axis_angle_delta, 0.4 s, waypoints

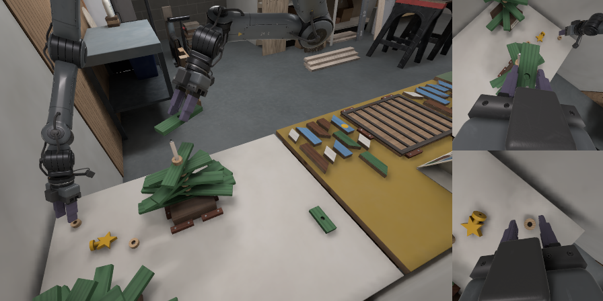R 464 -340 66, 50 -1 -87, -3 -100 0, 46. L 193 35 366, 64 -26 -72, -38 -93 0, 39. Base. Camera 610 333 696, -66 -26 -70, -31 95 -6

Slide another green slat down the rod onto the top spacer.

right position: 0.0 0.0 0.0
left position: 6.1 -0.2 -1.1; rotation: 0.02 0.00 1.00 6.0; gripper: 2.9
base: 0.0 0.0 0.0
